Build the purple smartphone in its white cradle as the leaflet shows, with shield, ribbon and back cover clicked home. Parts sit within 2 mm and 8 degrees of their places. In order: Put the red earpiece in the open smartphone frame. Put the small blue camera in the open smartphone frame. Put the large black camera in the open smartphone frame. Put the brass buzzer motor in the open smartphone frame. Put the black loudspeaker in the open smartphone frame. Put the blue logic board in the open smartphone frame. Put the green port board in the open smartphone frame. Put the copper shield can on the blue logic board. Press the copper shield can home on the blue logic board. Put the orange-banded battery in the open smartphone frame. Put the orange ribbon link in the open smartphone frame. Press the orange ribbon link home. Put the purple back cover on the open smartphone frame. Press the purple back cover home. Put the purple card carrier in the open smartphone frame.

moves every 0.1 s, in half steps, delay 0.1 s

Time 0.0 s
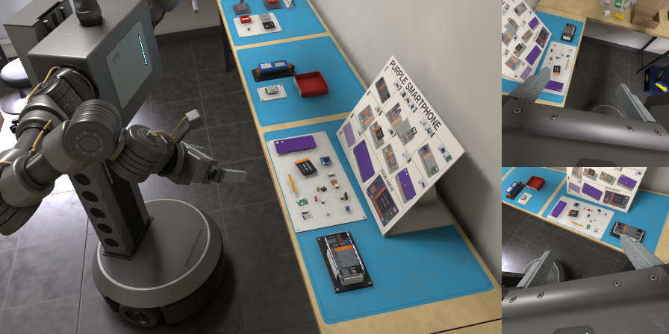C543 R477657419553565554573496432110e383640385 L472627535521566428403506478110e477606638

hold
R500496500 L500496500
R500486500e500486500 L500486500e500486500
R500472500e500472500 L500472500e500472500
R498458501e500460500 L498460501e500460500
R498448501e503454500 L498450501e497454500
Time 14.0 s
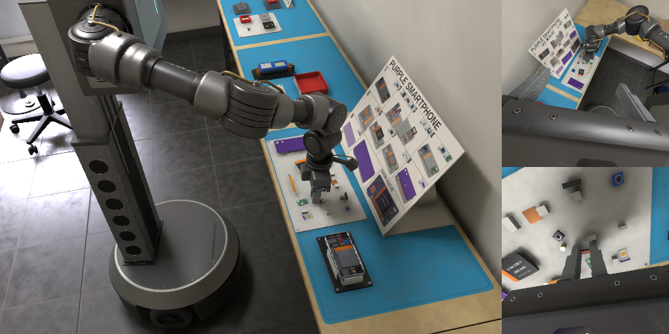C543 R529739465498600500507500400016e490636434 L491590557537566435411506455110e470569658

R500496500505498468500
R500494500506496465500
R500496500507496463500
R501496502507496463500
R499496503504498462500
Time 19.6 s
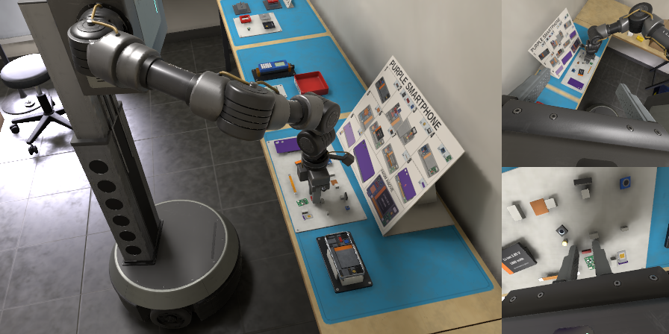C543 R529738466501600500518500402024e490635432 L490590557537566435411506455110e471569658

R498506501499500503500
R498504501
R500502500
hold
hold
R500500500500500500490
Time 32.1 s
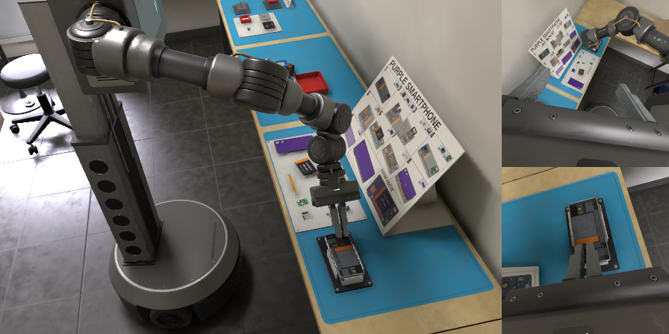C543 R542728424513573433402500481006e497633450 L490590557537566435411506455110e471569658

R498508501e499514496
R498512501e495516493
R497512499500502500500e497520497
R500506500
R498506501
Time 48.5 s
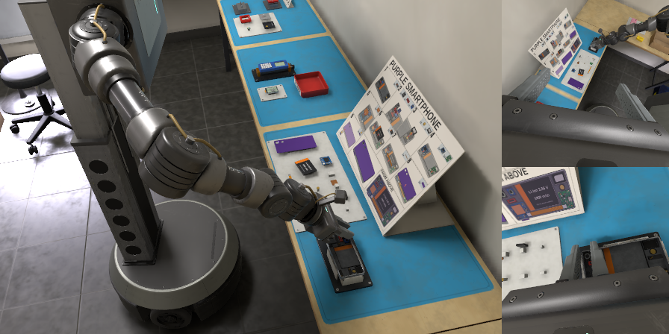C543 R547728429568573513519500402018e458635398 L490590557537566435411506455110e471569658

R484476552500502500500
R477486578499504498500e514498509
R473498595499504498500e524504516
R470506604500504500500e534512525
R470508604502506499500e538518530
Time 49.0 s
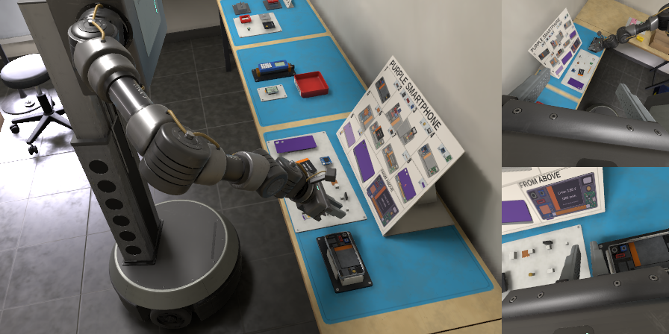C543 R542725446569572511517500401018e461635401 L490590557537566435411506455110e471569658

R470508604
R470508598499504498500
R475512585499504498500
R482518568500504500500
R488522539
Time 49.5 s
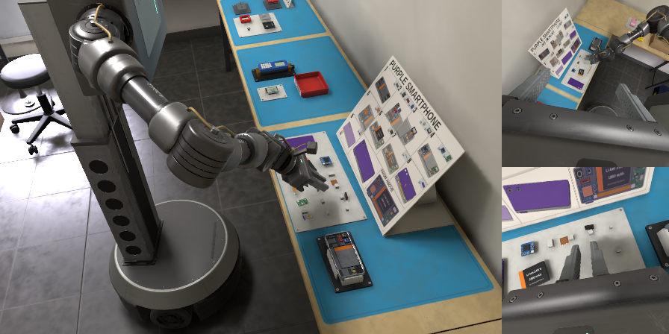C543 R535727470570571508512500401018e471642410 L490590557537566435411506455110e471569658

R496520517
hold
R500504500
hold
hold
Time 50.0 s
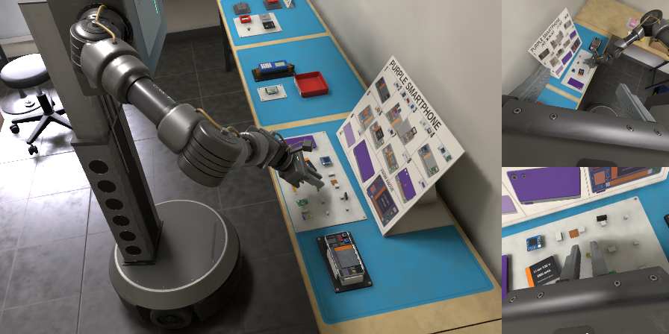C543 R534731473569572508512500401018e472644412 L490590557537566435411506455110e471569658

hold
R500508500
R499514498
R499518498
R500516500
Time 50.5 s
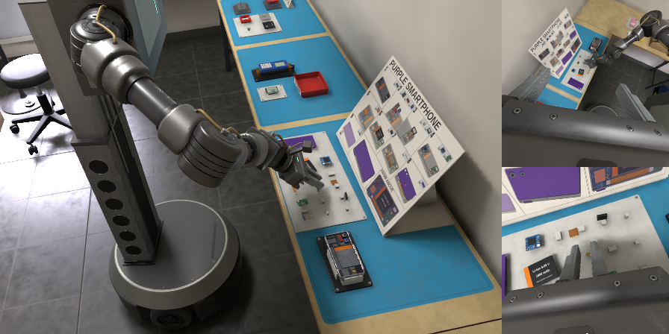C543 R534732473569572508512500401018e472645413 L490590557537566435411506455110e471569658

R498512501
R500506500
R500502500
hold
hold
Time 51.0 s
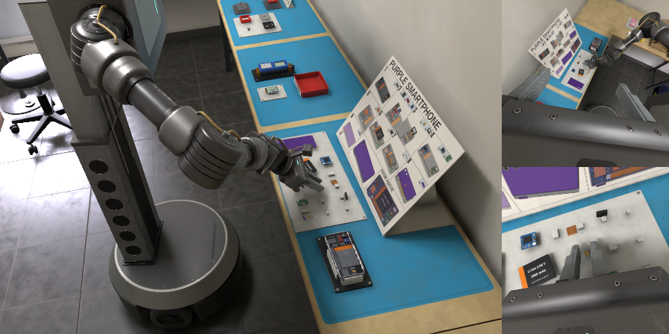C543 R534735474569572508512500401018e472647413 L490590557537566435411506455110e471569658

R500500500499500498490
hold
hold
hold
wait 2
R500486500e504486499
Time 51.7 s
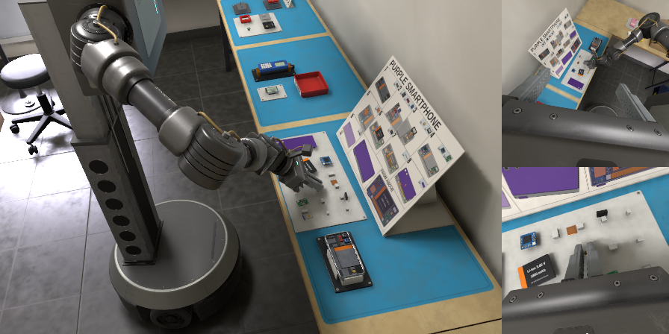C543 R534735474570571508512500401007e472647413 L490590557537566435411506455110e471569658

R500472496500502500500
R503464481500512500500
R507466463500522500500
R511474446500532500500
R512484433500538500500
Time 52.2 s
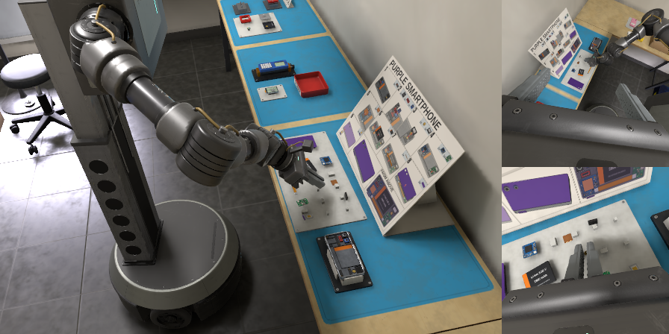C543 R535727467570571499498500400007e471642411 L490590557537566435411506455110e471569658

R513492430500540500500
R513496430500542500500
R513498430500542500500e509506512
R513498430500542500500
R511496431498542501500
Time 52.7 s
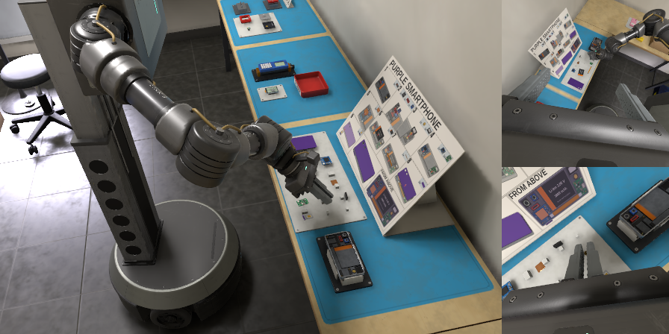C543 R539726449566571474463500407007e472643412 L490590557537566435411506455110e471569658

R511496429498542501500
R511496431500542500500
R511498431500542500500
R511498431498542501500
R511498431498540501500
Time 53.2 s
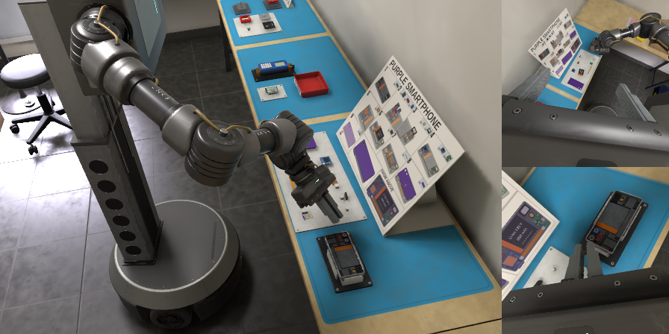C543 R541725431552571452433500426007e475647416 L490590557537566435411506455110e471569658

R511498431500542500500
R510496432500542500500
R510496434500540500500
R510496432498540501500
R511498431498542501500
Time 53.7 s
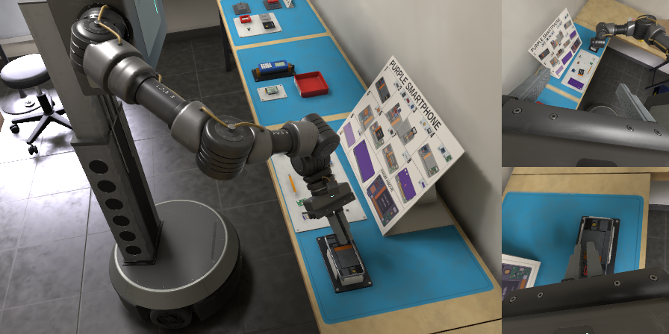C543 R544724414532571437411500455007e479648422 L490590557537566435411506455110e471569658

R510500434500540500500
R510506442500534500500
R508512456500528500500
R505516474
R502518488499506498500
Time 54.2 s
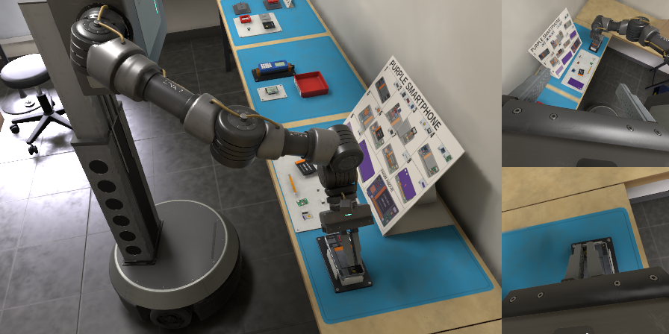C543 R546727401513571431402499481007e485649431 L490590557537566435411506455110e471569658

R499514496
hold
R500500500498500501500
hold
hold
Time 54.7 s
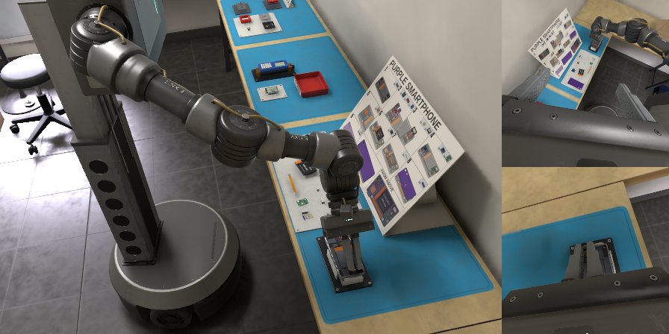C543 R546728400513571430402500481007e485650432 L490590557537566435411506455110e471569658

hold
R500506500
R500512500503500501500
R498514501
R501508502
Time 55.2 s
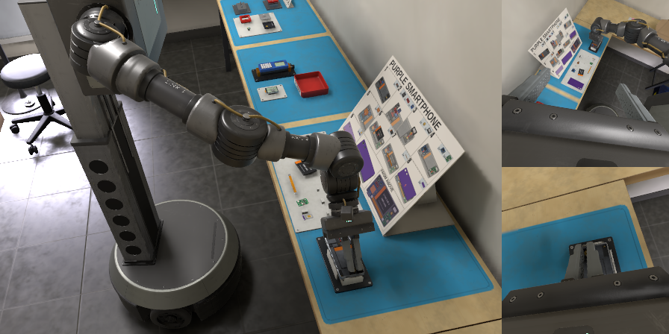C543 R546730400513571431402499481007e485651432 L490590557537566435411506455110e471569658

hold
hold
hold
R500500500500500500505
hold
hold
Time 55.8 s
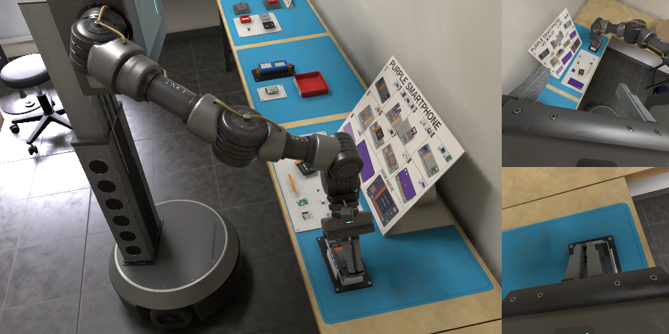C543 R546731401513571431402499481012e485651433 L490590557537566435411506455110e471569658

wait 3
R498486501
R500474504500498500518
R501468514504490505500
R503474529508482510500
R505482541510474513500e498476484
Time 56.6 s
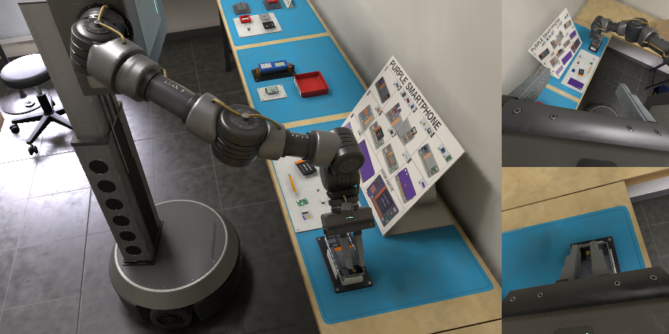C543 R547726403514573433403497477030e484648430 L490590557537566435411506455110e471569658

R507490551510468515500e499478487
R506498554513466516500
R507502555513466516500
R507504555513466516500
R505504556513466516500
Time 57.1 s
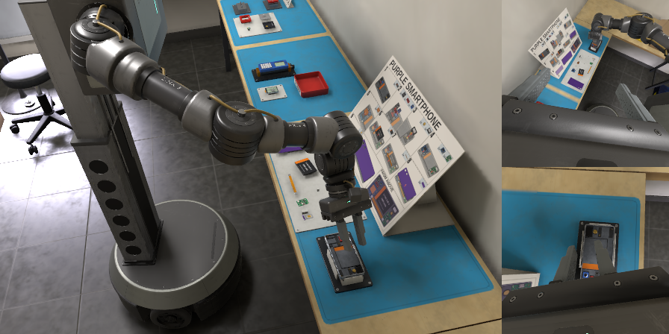C543 R548725416521581446414489450030e484644427 L490590557537566435411506455110e471569658

R505504556516466518500
R505504556516466518500
R507504555513466516500
R507504555513466516500
R505502556513468516500
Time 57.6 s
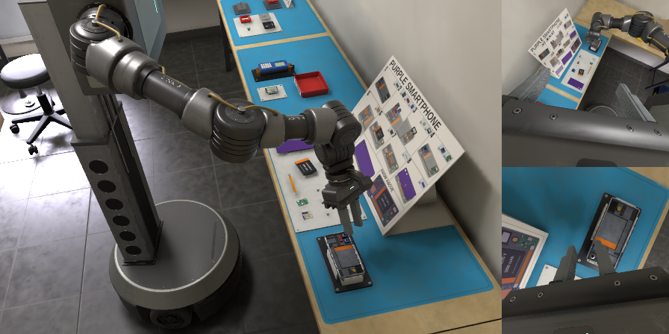C543 R550726430522590462435485425030e485643428 L490590557537566435411506455110e471569658

R505502556513468516500
R505504556513466516500
R505504556513466516500
R505504556513466516500
R505504556513466516500
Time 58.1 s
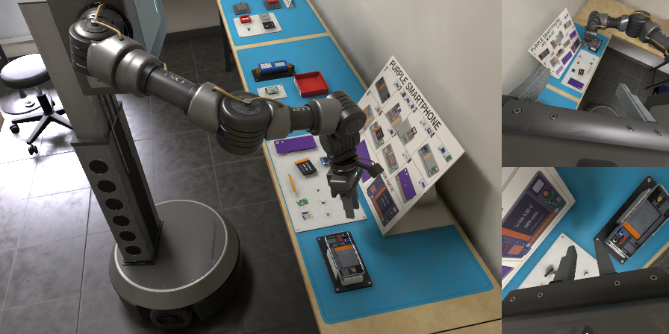C543 R551727444517596479462487408030e489642434 L490590557537566435411506455110e471569658

R504504559513466516500
R503504557514466518500
R503506557514466518500
R503508557515468516500
R503512551511472513500
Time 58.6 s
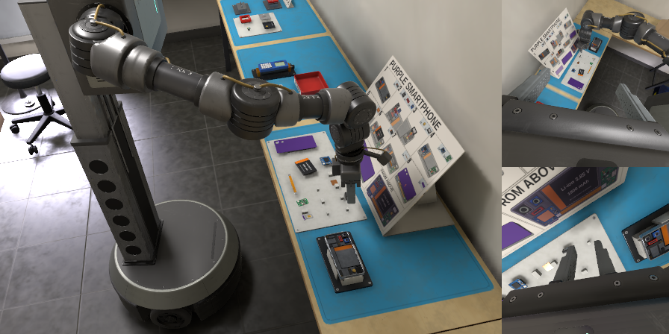C543 R552728459506600494493495400030e495641446 L490590557537566435411506455110e471569658

R502516538508478510500
R503518523505486507500
R501518508
R501512502
R499506498500500500500
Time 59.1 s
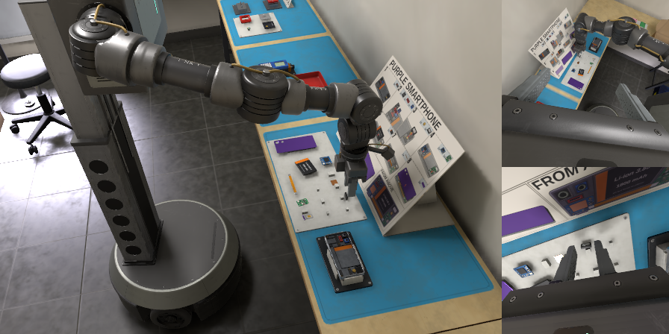C543 R553732466500600500507500400030e497643457 L490590557537566435411506455110e471569658

R499502498
hold
hold
R498508501
R497518499
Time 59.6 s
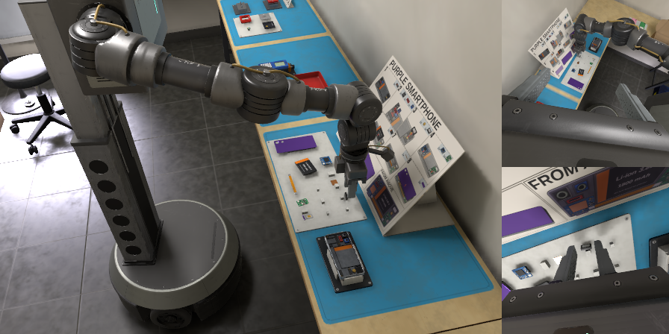C543 R553733466500600500507500400030e497643457 L490590557537566435411506455110e471569658

R497522499
R500518500
R501512502
R501508502
hold
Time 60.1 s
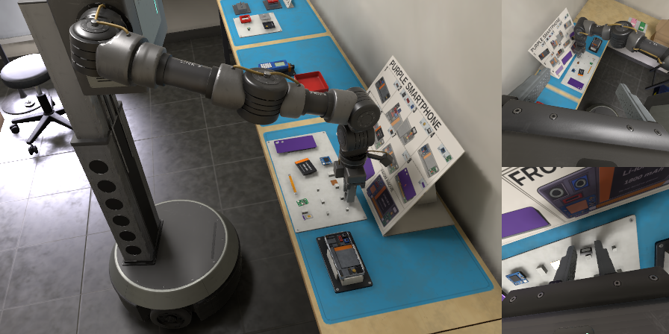C543 R553737466500600500507500400030e497645460 L490590557537566435411506455110e471569658

hold
hold
R500500500500502500487
hold
hold
hold
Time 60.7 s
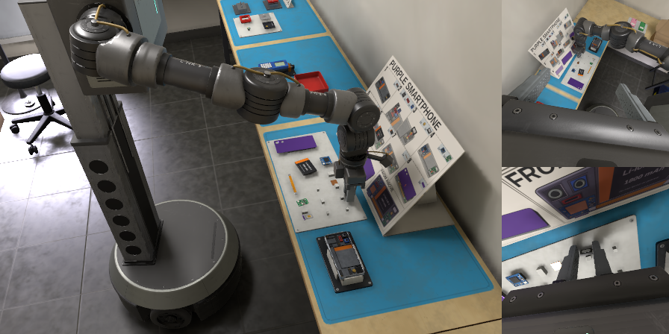C543 R553738466500600500506500400020e497646460 L490590557537566435411506455110e471569658

hold
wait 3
R499486498
R499476498501498497500
R496474495502498488500
R493478494503498480500
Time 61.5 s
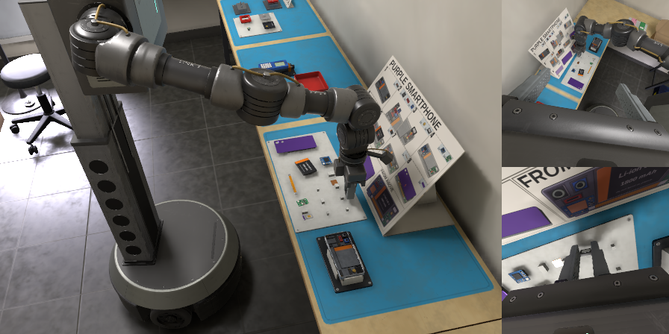C543 R553734466503600500507500400020e496644452 L491590557537566435411506455110e471569658

R491484488503496471500
R492490490506496465500
R488494492507496463500
R489494494507496463500
R488498492505494464500
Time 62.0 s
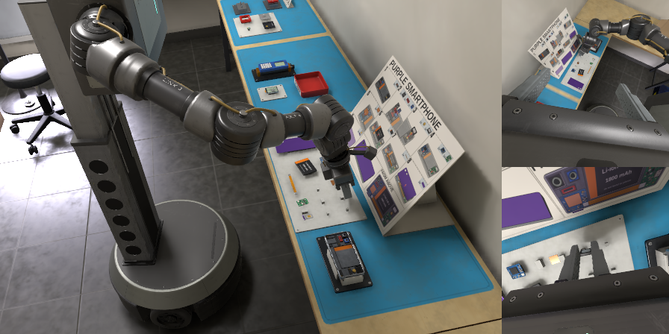C543 R550731463531595504510501401020e481647425 L490590557537566435411506455110e471569658

R488500492505494464500
R488500492505494464500
R488498492505496464500
R488498492507496463500
R488498492507496463500
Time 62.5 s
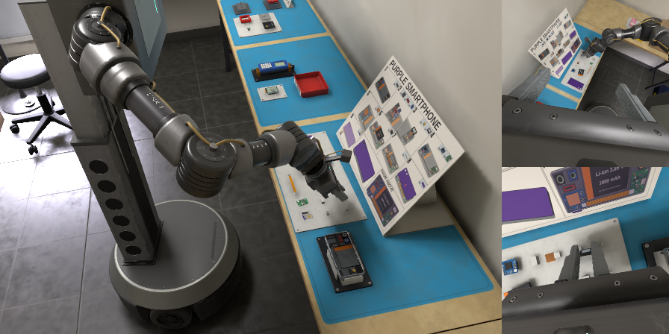C543 R547731461559580510515501401020e465653410 L490590557537566435411506455110e471569658

R487502490505494464500
R487504490505494464500
R490508491505496468500
R491512493504498473500
R496516495
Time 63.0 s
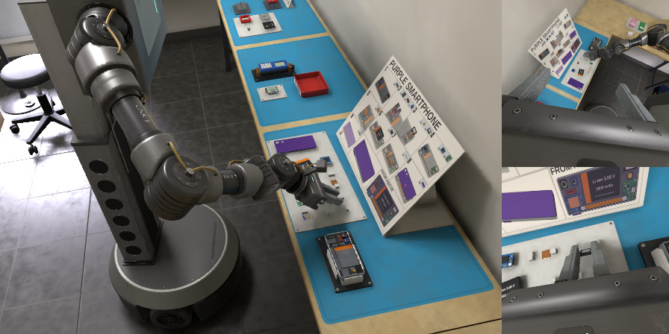C543 R544732458578560515518500402020e453660404 L490590557537566435411506455110e471569658

R497518499501500491500
hold
hold
R500500500
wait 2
R500504500
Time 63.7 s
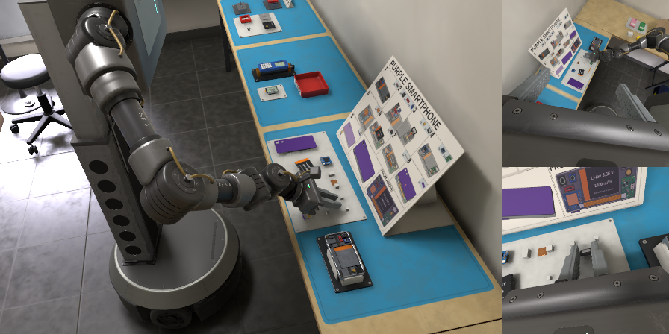C543 R544735458581557515518500402020e452662405 L490590557537566435411506455110e471569658

R500506500
R500508500
R500504500500500500511
R500502500
hold
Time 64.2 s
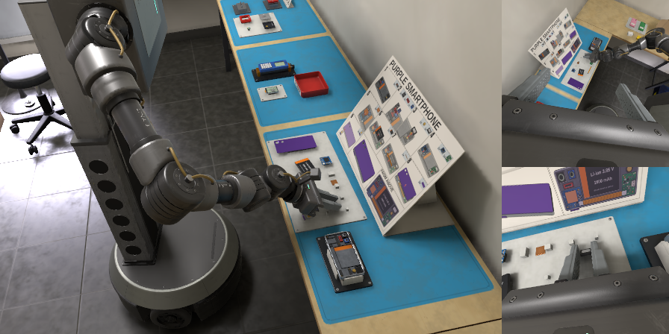C543 R544736458581557515518500402028e452663405 L490590557537566435411506455110e471569658

hold
R500500500501500502500
R500498500500498504500
R500496500497498510500
R501496502496500517500
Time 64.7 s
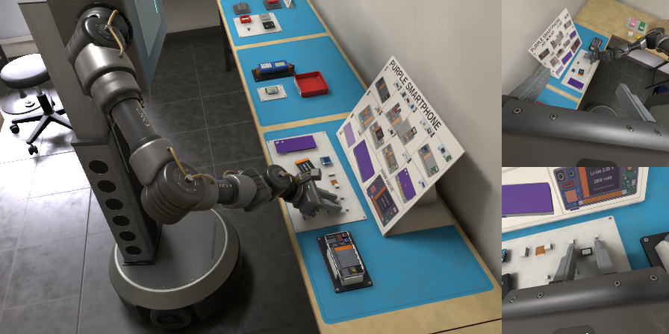C543 R544736458579559516519500402031e452662405 L490590557537566435411506455110e471569658

R501494502496500523500
R501494502497500520500
R500494500497500514500
hold
hold
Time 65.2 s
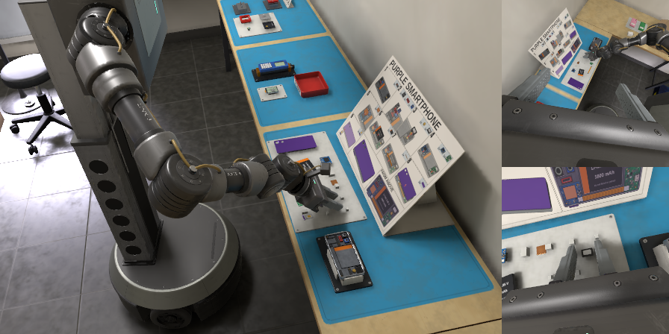C543 R544735458570570514519500402031e457657405 L490590557537566435411506455110e471569658

hold
R502504499501500502500
R506510500
hold
R503506501
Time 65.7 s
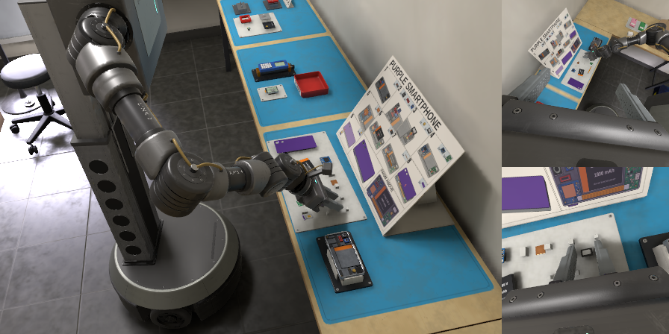C543 R545736458569571514519501402031e457658406 L490590557537566435411506455110e471569658

hold
hold
hold
R500500500498500501487
hold
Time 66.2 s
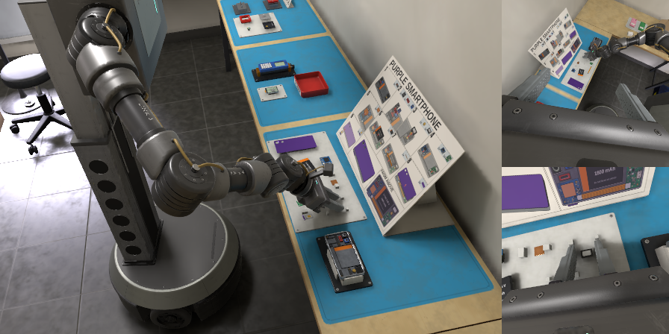C543 R545737458569571514519500402029e457658406 L490590557537566435411506455110e471569658

R500500500500500500500
hold
hold
hold
R500488500e503488497
R500474496e503480492
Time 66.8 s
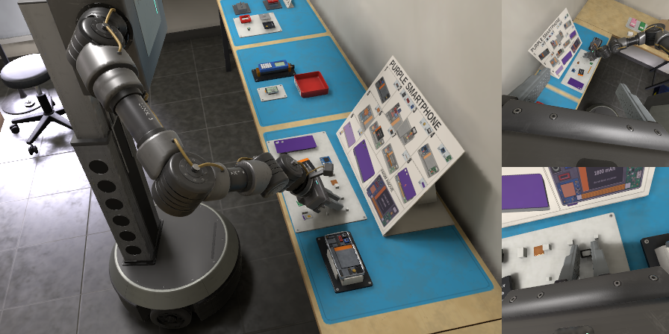C543 R545736458569571514519500402020e458657406 L490590557537566435411506455110e471569658

R503460481
R504454460
R508460432
R510476406
R511488392
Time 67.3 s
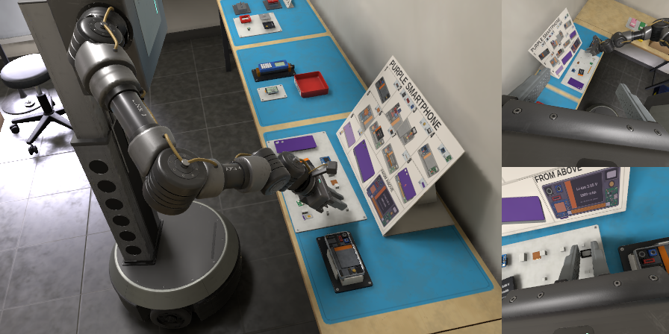C543 R546727445569571513519500402020e453649400 L490590557537566435411506455110e471569658

R511490392
R511492392
R512492394
R511494392
R512494394
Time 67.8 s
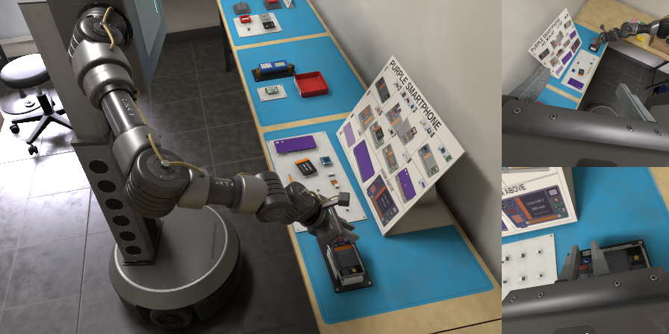C543 R549725418569571514519500402020e448645395 L490590557537566435411506455110e471569658

R509502408
R507510431
R504518462
R503520486
hold
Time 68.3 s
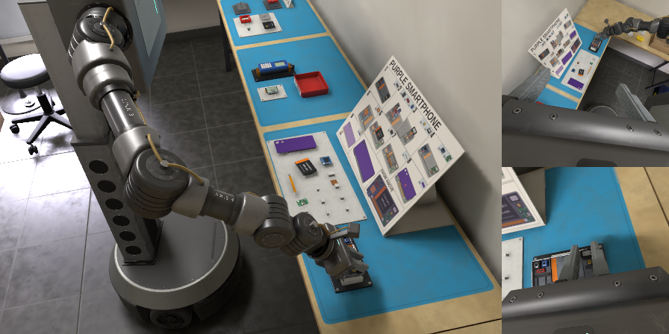C543 R551728403569571514519501402020e449646396 L490590557537566435411506455110e471569658

hold
R500500500
hold
hold
R501504502
R499508503
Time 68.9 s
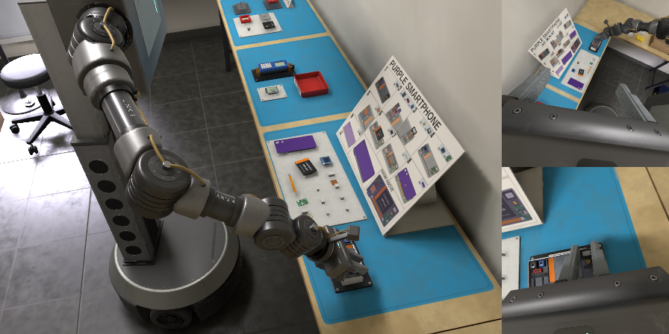C543 R551729403569571514519500402020e449647396 L490590557537566435411506455110e471569658

hold
R499504498500502500500
hold
hold
hold
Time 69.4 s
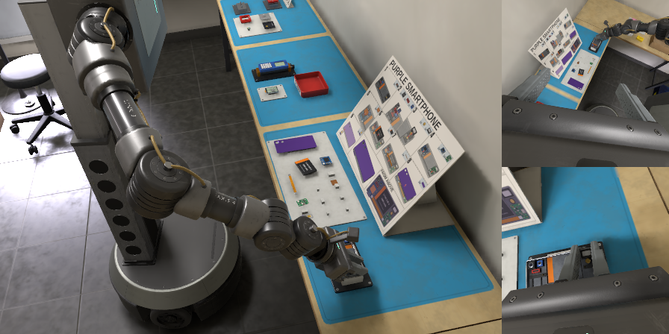C543 R551730403569571513518500402020e449647397 L490590557537566435411506455110e471569658

R500500500501500502504
hold
R501500502500500500500
hold
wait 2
R498486501
